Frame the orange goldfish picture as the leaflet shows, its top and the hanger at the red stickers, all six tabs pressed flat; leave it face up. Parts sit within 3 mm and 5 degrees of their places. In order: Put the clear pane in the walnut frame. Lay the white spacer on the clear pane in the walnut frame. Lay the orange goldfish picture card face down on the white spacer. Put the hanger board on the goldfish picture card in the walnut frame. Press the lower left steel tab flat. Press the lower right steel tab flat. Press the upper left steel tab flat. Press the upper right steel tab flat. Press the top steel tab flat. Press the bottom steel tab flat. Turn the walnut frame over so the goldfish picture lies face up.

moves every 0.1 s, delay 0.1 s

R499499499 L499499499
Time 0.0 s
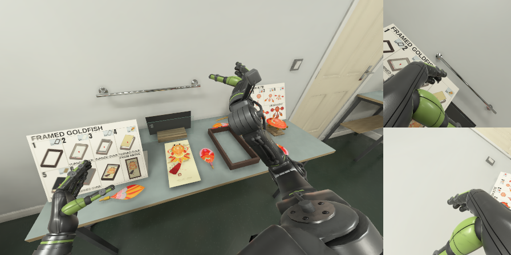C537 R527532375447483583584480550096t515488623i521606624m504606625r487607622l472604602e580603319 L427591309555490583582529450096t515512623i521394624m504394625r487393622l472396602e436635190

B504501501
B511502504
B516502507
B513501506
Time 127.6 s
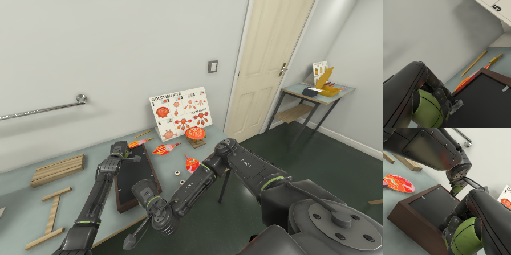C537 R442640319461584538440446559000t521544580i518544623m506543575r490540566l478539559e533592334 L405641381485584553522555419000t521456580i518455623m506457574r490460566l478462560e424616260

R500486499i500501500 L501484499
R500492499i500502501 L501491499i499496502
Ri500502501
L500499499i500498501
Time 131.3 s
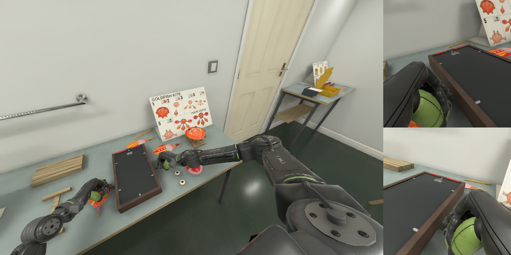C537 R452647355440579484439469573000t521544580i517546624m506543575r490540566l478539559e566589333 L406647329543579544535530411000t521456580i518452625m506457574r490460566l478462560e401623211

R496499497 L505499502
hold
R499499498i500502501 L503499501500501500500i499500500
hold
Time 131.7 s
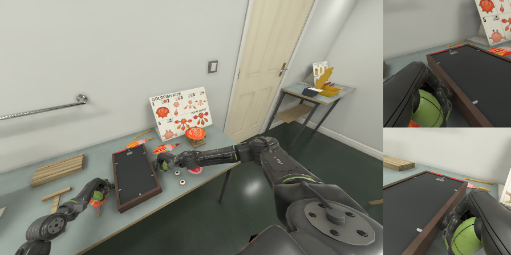C537 R451647355441579484439469573000t521544580i518546624m506543575r490540566l478539559e564589334 L407648330543579544535531411000t521456580i518453624m506457574r490460566l478462560e402624212

Ri500503501 L503499500i499499500
hold
R498499497i499503501 Li499498501
R497499497i499502501 L504499500
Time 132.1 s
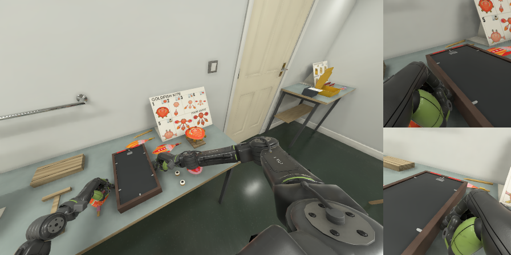C537 R451647355441579484439469573000t521544580i518547624m506543575r490540566l478539559e564590334 L407648330543579544534531411000t521456580i517454624m506457574r490460566l478462560e402624212

R496499496 L505499501
R496499496i499504501 Li499498501
Ri499504501 L506499501i500499500
R496499495i499505502 L506499501i499498501
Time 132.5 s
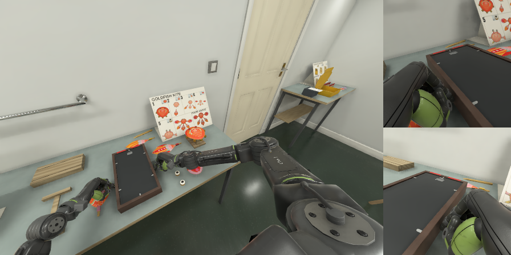C537 R451647355441579484439469573000t521544580i518546624m506543575r490540566l478539559e564590334 L407648330543579544534531411000t521455580i517453624m506457574r490460566l478462560e402624212

L506499502i499497501
Ri499506502 Li499496501
Ri499505502
R495499495 Li499495502
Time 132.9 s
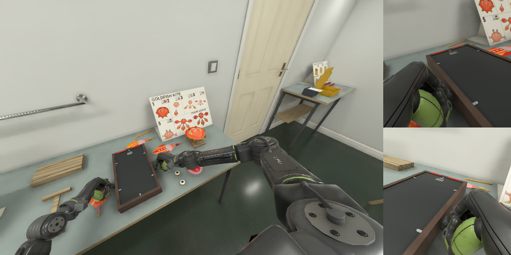C537 R451647355441579484439469573000t521544580i518546624m506543575r490540566l478539559e564589334 L407648330542579544534531411000t521456580i518454624m506457574r490460566l478462560e402624213

hold
Ri499506502 L506498501
R495496494 L507496501
R496491495i499507502 L506492501i499497501
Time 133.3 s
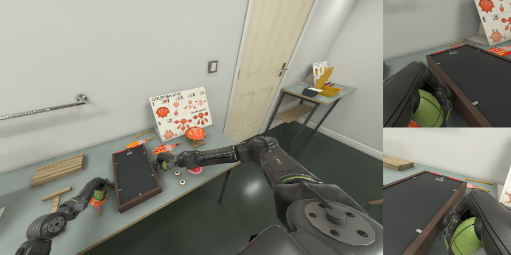C537 R451647355441579485440469574000t521544580i518545624m506543575r490540566l478539559e564589334 L407648330542579544534531411000t521456580i517454624m506457574r490460566l478462560e402624213

R495483494i499505502 L506483501
R495475494 L506475501
R495467494i499503501 L506468500i499496501
R495462493i499504501 L505463500
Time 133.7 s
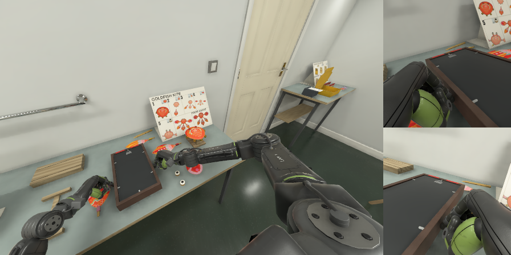C537 R451643355441579485440470574000t521544580i517548625m506543575r490540566l478539559e565585335 L407644330542580543534530411000t521455580i517454624m506457574r490460566l478462560e401623212

R496458493 L505459500
R497456493 L506456499
R499456490 L508457496i499494502
R501456486 L510458493i499493502
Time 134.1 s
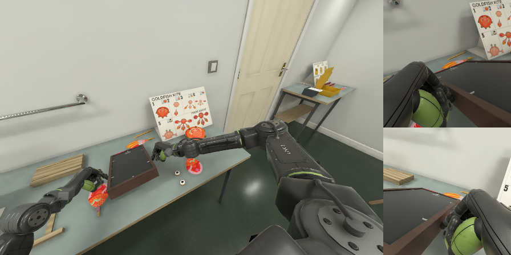C537 R451626355441579485440469574000t521544580i517549625m506543575r490540566l478539559e567573338 L407626329542579543534530411000t521455580i517454624m506457574r490460566l478462560e397620215

R503458483i499503501 L512458490
R503458481 L513459487i499494502
R504462479 L514463486
R505467479 L514467485501501499500i499494502
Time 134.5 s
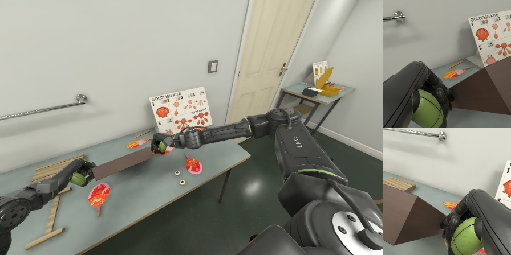C537 R454609351441579485440469574000t521544580i517549625m506543575r490540566l478539559e571561337 L410610325542579544534530411000t521455580i517452624m506457574r490460566l478462560e393616216

R506475477 L516476483i499496501
R507483476 L517484482i499497501
R508489475i500502500 L517490482
R508493476 L516494482i500499501
